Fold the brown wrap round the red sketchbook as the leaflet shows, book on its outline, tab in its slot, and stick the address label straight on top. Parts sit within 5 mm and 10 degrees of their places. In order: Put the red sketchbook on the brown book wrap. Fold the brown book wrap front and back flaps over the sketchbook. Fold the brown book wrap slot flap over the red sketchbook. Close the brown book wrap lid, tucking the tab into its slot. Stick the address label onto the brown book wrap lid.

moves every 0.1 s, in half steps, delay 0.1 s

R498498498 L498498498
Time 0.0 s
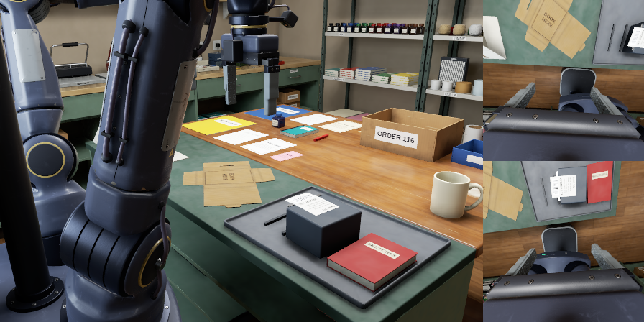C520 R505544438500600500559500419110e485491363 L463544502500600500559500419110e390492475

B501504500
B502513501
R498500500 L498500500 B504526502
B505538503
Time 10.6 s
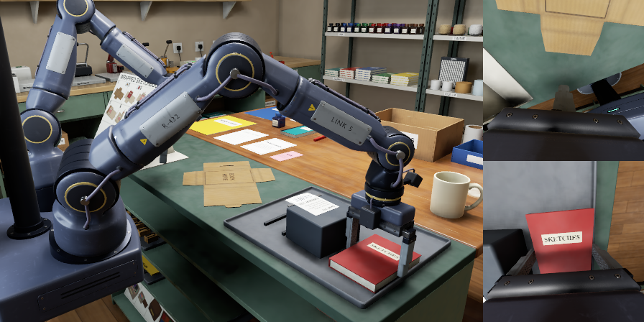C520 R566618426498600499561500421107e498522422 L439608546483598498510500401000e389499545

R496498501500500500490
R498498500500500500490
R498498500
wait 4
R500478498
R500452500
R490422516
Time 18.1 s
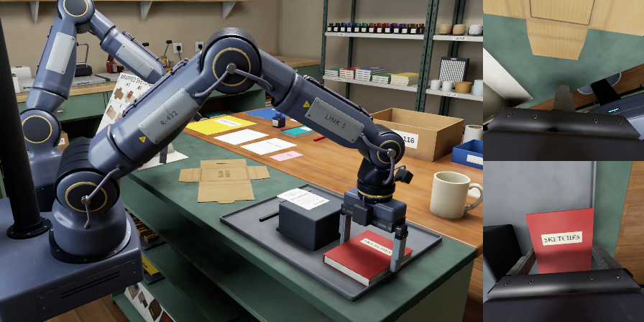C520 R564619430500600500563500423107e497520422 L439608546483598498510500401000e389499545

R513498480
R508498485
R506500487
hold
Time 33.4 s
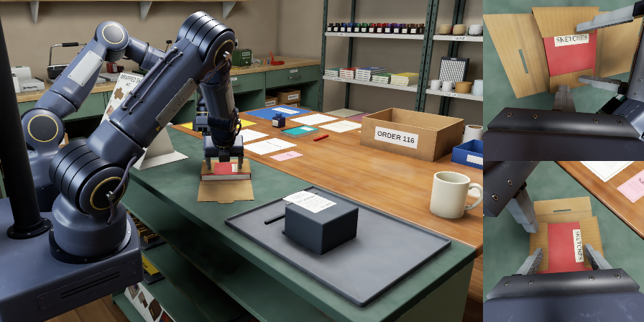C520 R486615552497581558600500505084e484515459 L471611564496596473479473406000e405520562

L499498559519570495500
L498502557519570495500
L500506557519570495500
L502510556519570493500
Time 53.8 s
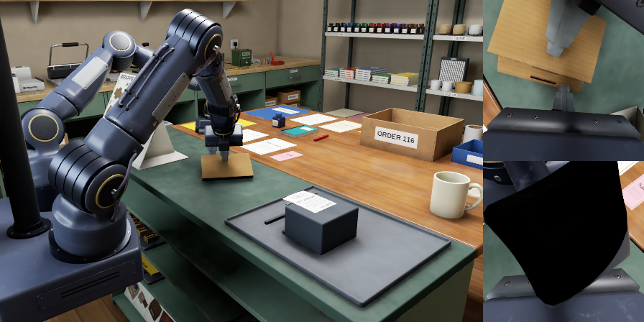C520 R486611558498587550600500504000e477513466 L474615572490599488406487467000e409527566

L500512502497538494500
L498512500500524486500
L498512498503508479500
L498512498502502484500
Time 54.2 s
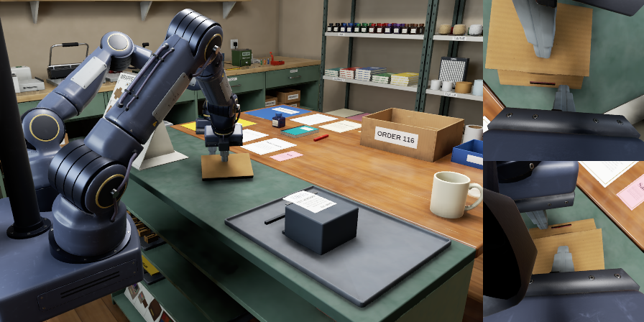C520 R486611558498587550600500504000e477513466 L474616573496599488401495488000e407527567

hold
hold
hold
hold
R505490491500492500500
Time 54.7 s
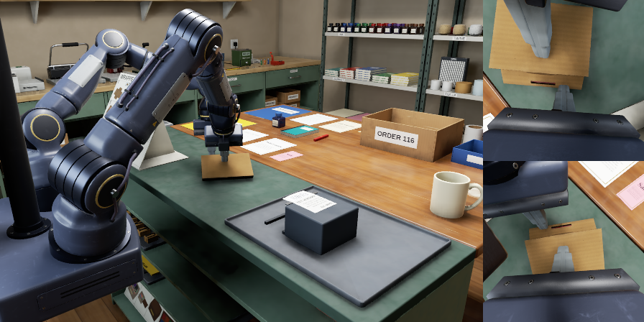C520 R486611558498587550600500504000e477513466 L474616573501599489401500488000e403525568

R508476483500484500500
R509460468502488500500
R507454452
R505458439
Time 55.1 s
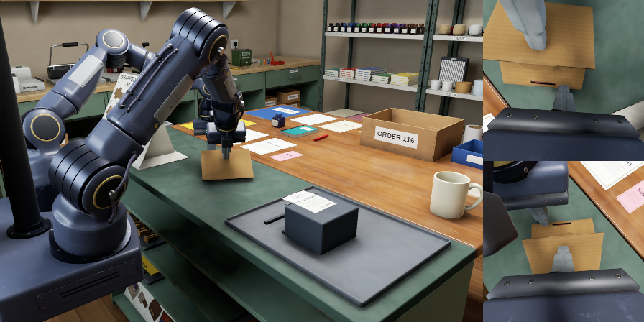C520 R487606554494587550599500512000e480512460 L474616573501599489401500488000e403525568

R506470430
R507492428
R508512434
R504530449
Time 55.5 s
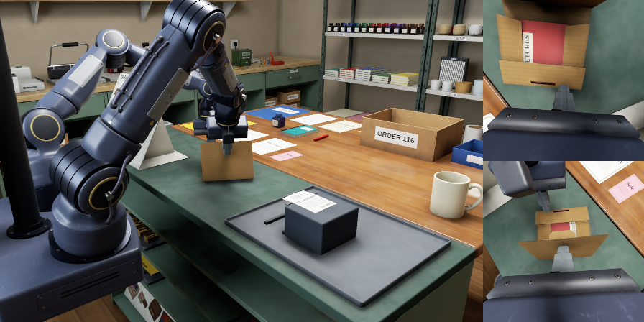C520 R489600540495586550599499512000e480506447 L474616573501599489401500488000e403525568

R503542465
R501540480
R500526490
R499514496
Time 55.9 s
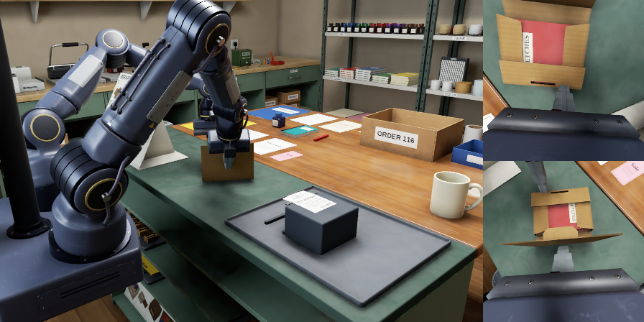C520 R490608532494586550599500512000e483507443 L474616573501599489401500488000e403525568

hold
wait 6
R500500500
hold
hold
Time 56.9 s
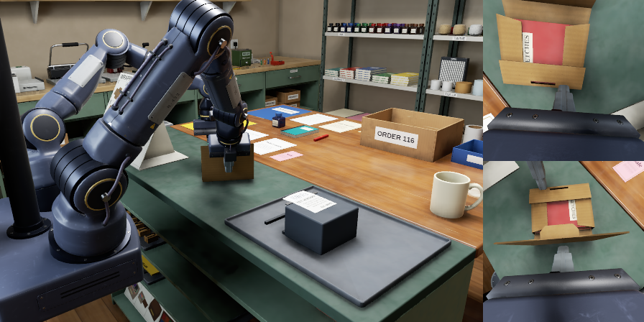C520 R490610532494586550599500512000e483508444 L474616573501599489401500488000e403525568

R498498500
R498502500498500500500
R498520502486500500500
R499538506473500498500
R497544509469500495500
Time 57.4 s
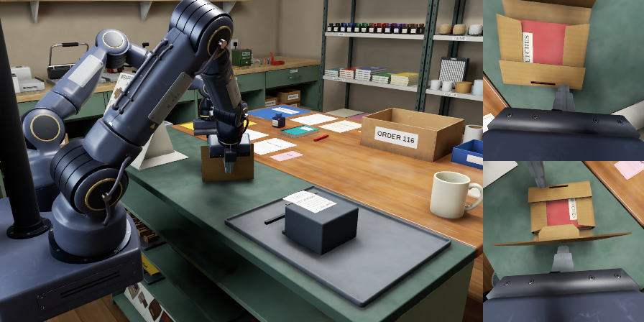C520 R490611532494588546599500512000e483508447 L474616573501599489401500488000e403525568

R499540504469500495500
R498530500473500496500
R500526498479500497500
R498524500
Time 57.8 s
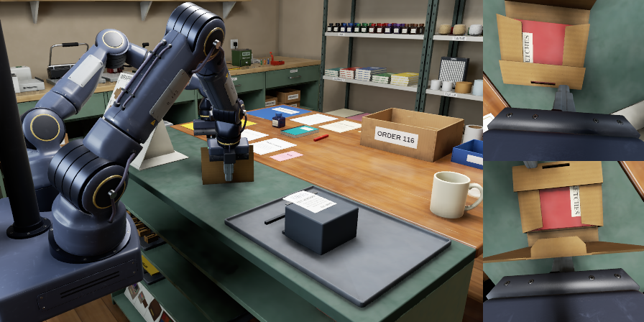C520 R490618534497596527599500512000e479511460 L474616573501599489401500488000e403525568

R499522504496500499500
R500502510510500500500
R498488510523500503500
R498486512531500503500
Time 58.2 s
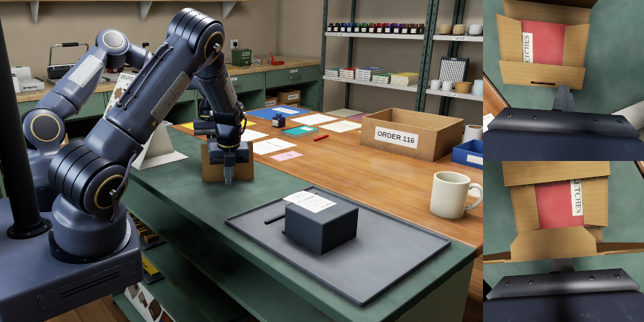C520 R489621535497597525599500512000e479513463 L474616573501599489401500488000e403525568

R496486515533500503500
R496486515531500501500
R496486517523500503500
R498490516512500502500
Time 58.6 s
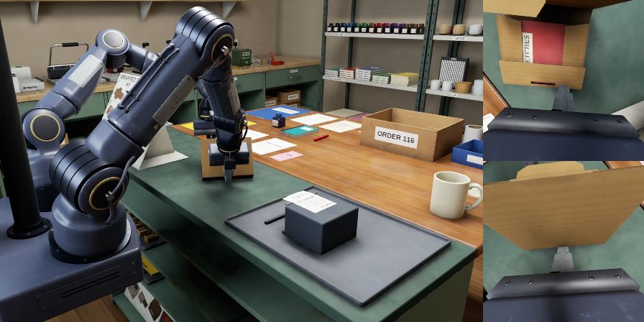C520 R489619537495589544599500512000e484513455 L474616573501599489401500488000e403525568

R498494514
R496496517
R496494517502500500500
R498488512
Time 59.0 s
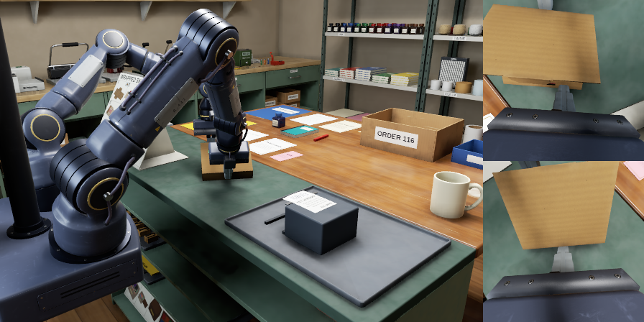C520 R489618540494587549599500512000e485514455 L474616573501599489401500488000e403525568

R499484506
R499486506
R498490510500500498500
R498494512490500498500
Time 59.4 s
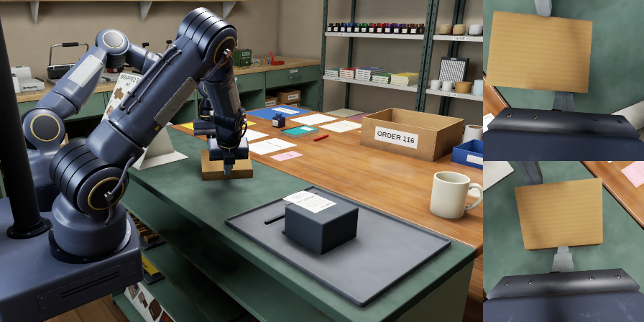C520 R489616542494587550599500512000e484513455 L474616573501599489401500488000e403525568

R498496510477500497500 L496512501
R499498504471500496500
R498502500469500497500 L496512503
R499504496467500497500
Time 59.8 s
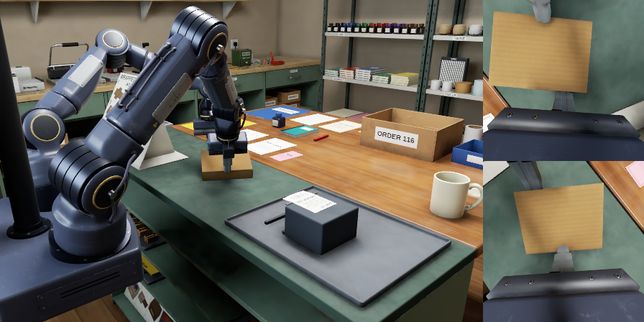C520 R488614545496593538599500512000e480512461 L474616573501599489401500488000e403525568

R499504496471500496500 L496512503502500502500
R499504496484500498500
R499504496494500499500
hold
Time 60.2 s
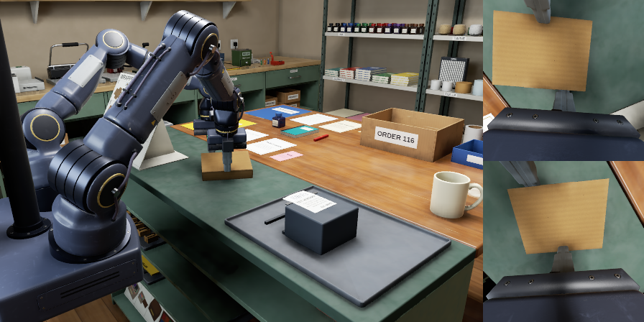C520 R488615544498598519599500512000e475514469 L474616573501599489401500488000e403525568

hold
hold
L497510505
hold
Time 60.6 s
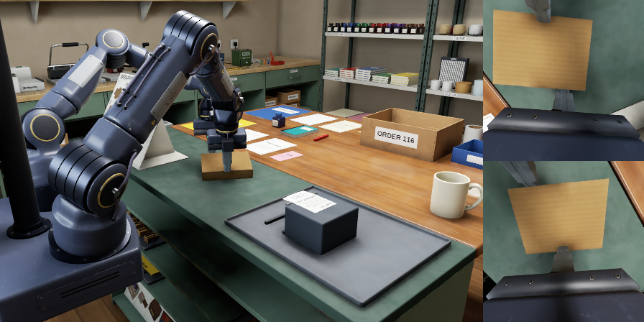C520 R488615544498598519599500512000e475514469 L474616573501599489401500488000e403525568

L497510507
L497508507
hold
L496510503
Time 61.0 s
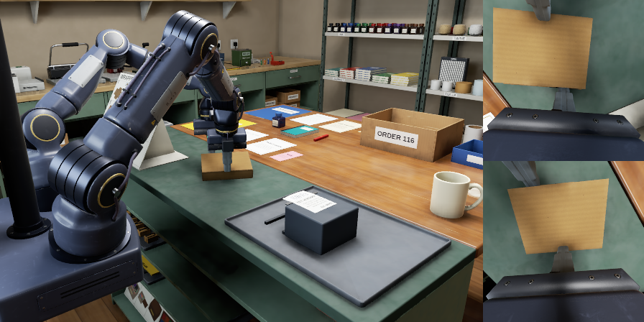C520 R488615544498598519599500512000e475514469 L474616573501599489401499488000e403525568

hold
hold
hold
R500504498494500499500
R500506498486500500500
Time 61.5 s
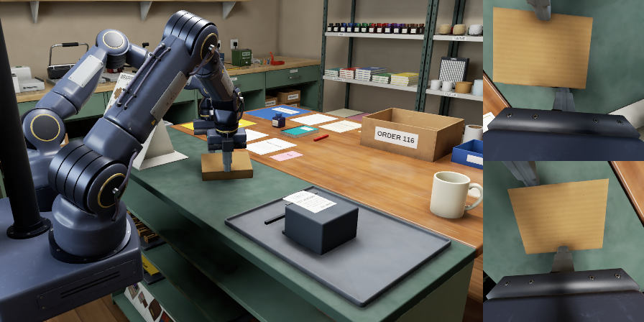C520 R488615544498598519599500512000e475514469 L474616573501599489401499488000e403525568

R500506498486500498500
R500506498488500498500 L496510501
R500506498490500500500 L498510498
R500506498492500499500 L497510496
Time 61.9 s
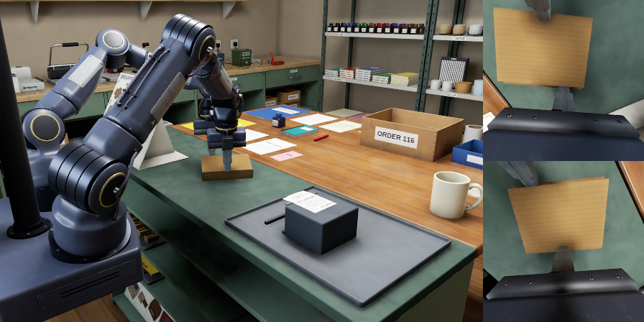C520 R488615544499599510599500512000e473516473 L474616573501599489401500488000e403525568

hold
R500508498496500501500 L497508494
R500508498492500499500
R500510498490500500500
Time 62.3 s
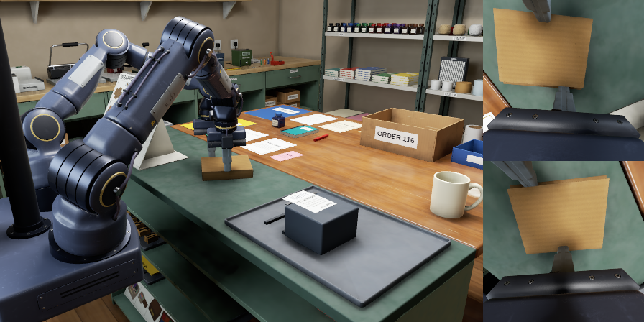C520 R488615544499600506599500512000e473517475 L474616573501599489401500488000e403525568

R500510498488500498500
R500512498488500498500
R500512498492500499500
R500514498496500501500
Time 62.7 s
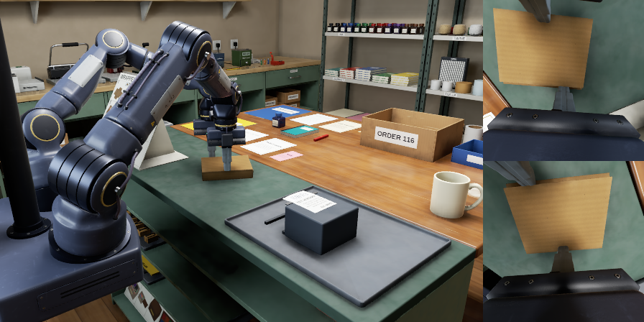C520 R488614544501600497599500512000e471519479 L474616573501599490401500488000e403525568

hold
hold
hold
R500508498504500501500
R498504502508500501500
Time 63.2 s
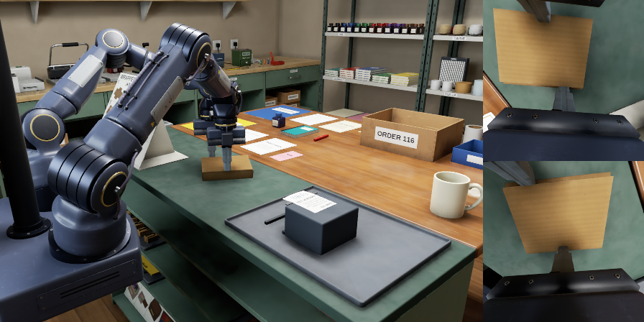C520 R488614544501600496599500512000e471520480 L474616573501599490401500488000e403525568

R498502512510500500500
R496502525510500500500
R495502535508500501500
R494500539510500502500
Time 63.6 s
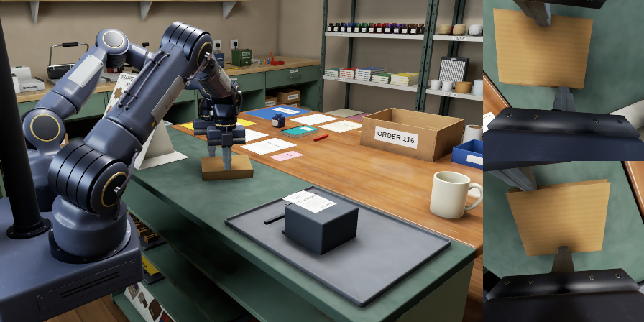C520 R488614547500600502599500512000e471519478 L474616573501599490401500488000e403525568

R494500539521500503500
R495498533531500503500
R495496533539500504500
R496496529541500504500
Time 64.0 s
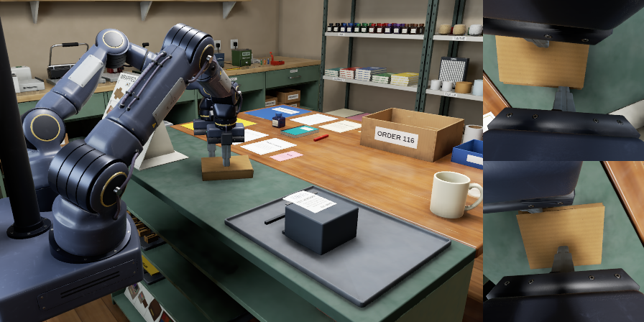C520 R487614555498599515599500512000e473520478 L474616573501599490401500488000e403525568

R496498525539500504500
R497498519533500505500
R498500512521500503500
R500504502
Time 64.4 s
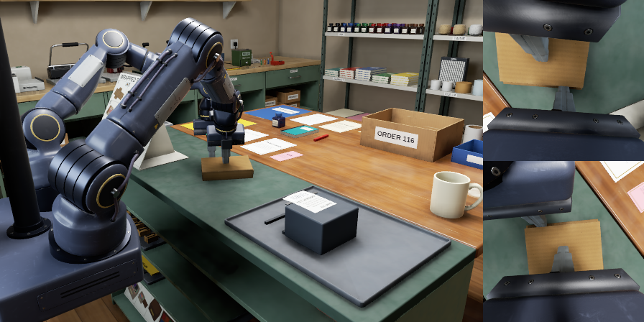C520 R486613560495591540599500512000e478518471 L474616573501599490401500488000e403525568

R500508498
R500512498
hold
R500508498
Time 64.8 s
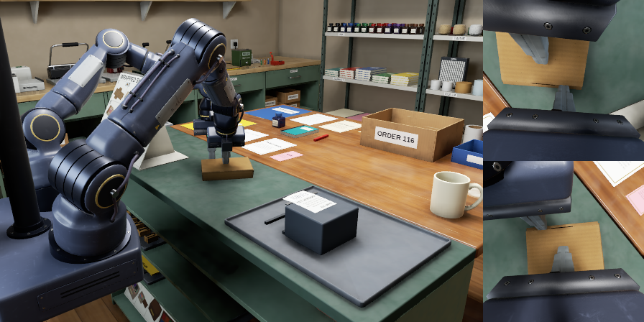C520 R486614561495590544599500512000e479518470 L474616573501599490401500488000e403525568

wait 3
R500490498
R499472494496496499500
R504450475485476492500
R513440450470454486500
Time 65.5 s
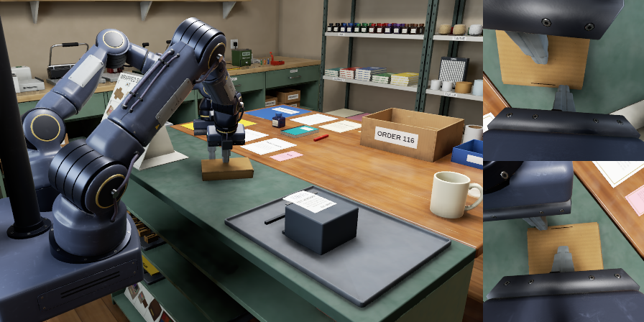C520 R486611560495590542599500513000e479517469 L474616573501599490401499488000e403525568

R522444430461442484500
R526454419457438482500 L498508498
R529464411457438482500
R529468411459440482530
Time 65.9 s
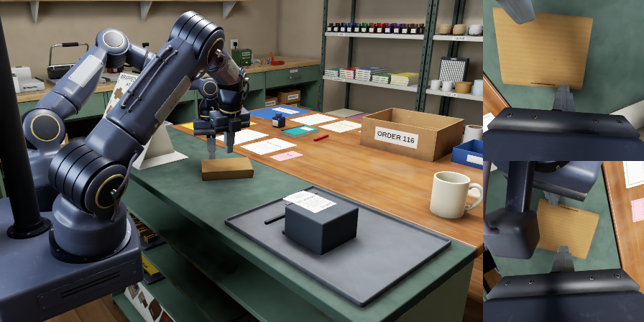C520 R490600548494599516587497550000e478514466 L474616573501599490401500488000e403525568

R532470406457438482500
R534470406457438480500
R537474408457440480500
R537474408457440482500
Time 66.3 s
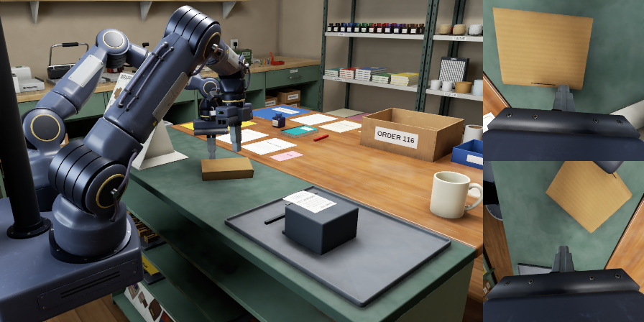C520 R497594529507599487557507582000e476511464 L474616573501599490401500488000e403525568

R539476407457438482500
R541478409457438482500
R541482411457440480500
R542484413457440480500
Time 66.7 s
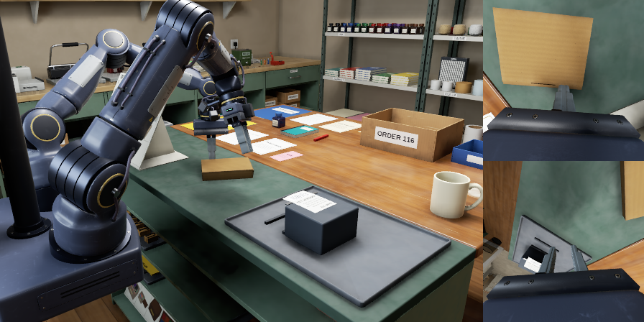C520 R505590511530589466520529594030e473507459 L474616573501599490401500488000e403525568

R540486417459440482500
R540490417459440482500
R542496419459440482500
R543502423459442482500
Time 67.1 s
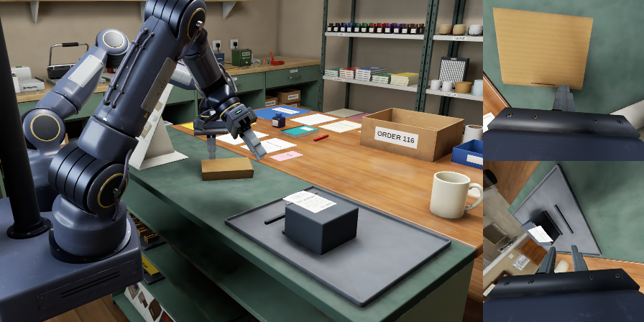C520 R514587493558572461486556582030e470501451 L474616573501599490401500488000e403525568

R537512436463448483500
R531522451470454486500
R520524471478466491500
R512520486485476494500
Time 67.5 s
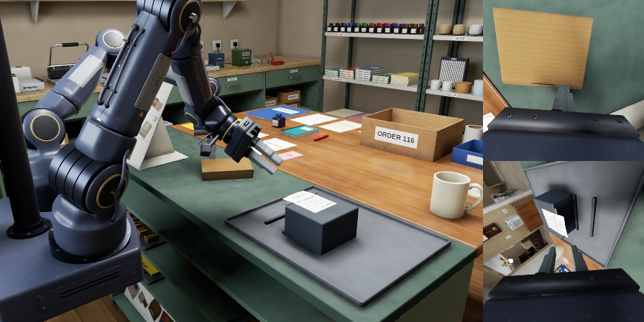C520 R522590480579554472467577554030e470499445 L474616573501599490401500488000e403525568

R503512495
R500504498498498498500
hold
hold
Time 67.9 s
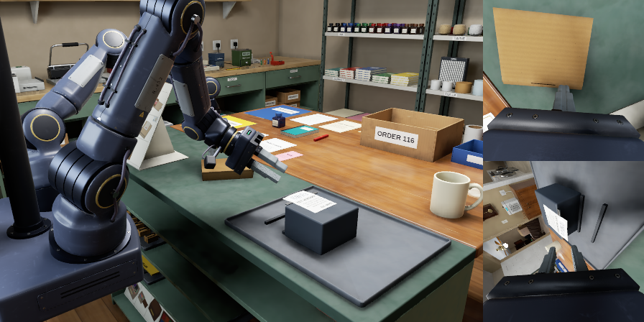C520 R524593478583550477463582544030e471500446 L474616573501599490401500488000e403525568

hold
R509518491 L496496503
R518536483 L495478509500498502500
R521540477 L502448512503486506500
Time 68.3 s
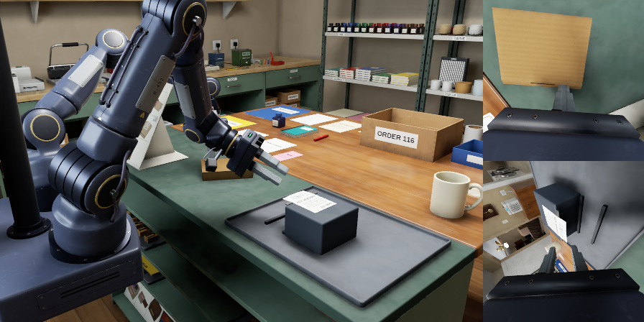C520 R525595477583550476464582544030e471500447 L474615573500599489401499488000e403525568

R520532471 L511422508503472510500
R520520469 L524414500504466514500
R518510473 L536422495504466516500
R517502477 L549430489506466515500
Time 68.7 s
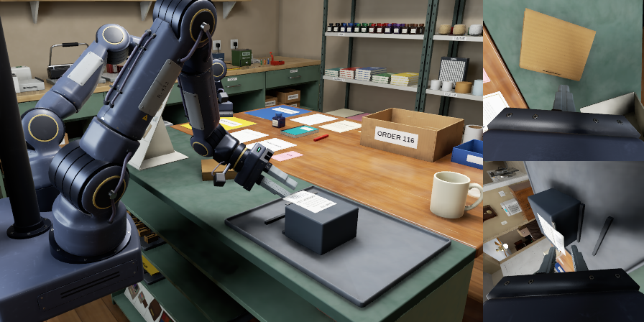C520 R530601471583550476464582544030e475503448 L478600575495599491405492469000e405522564

R513500482500500500470 L553438486506468513500
L533464489503480508500
L511488494
hold
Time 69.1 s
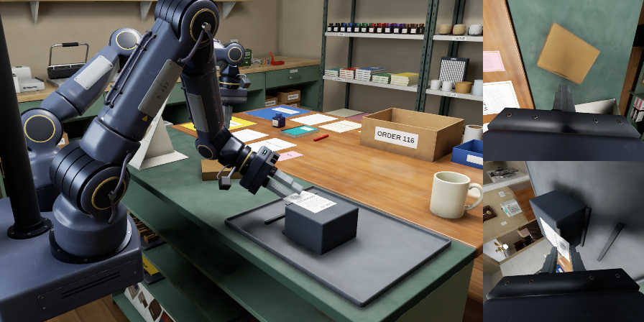C520 R533602469583550476463582544016e476503446 L487589573488599493414486452000e417524557

L498500500500500500500
hold
hold
hold
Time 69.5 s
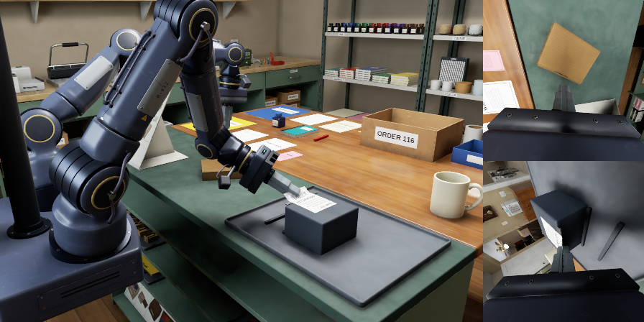C520 R532601469584549476464582544000e476503446 L487590573488599493414486452000e418525556

hold
hold
L498500500
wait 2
L498498500
hold
R500500498 L502496498500498500500
R500492498 L521484493503490504500
R501480496 L539472488503482508500
